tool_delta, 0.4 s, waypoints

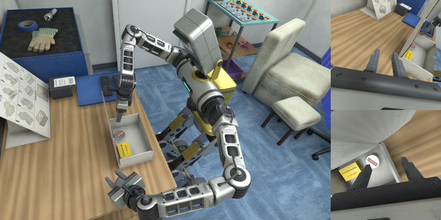R -158 786 678, -22 97 -6, -14 3 99, 72. L -118 724 320, -63 44 64, 70 -3 71, 30. Base. Camera 902, 8 73 68, 99 -10 0

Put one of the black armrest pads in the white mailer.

R525608500493493549500 L500500500500500500501
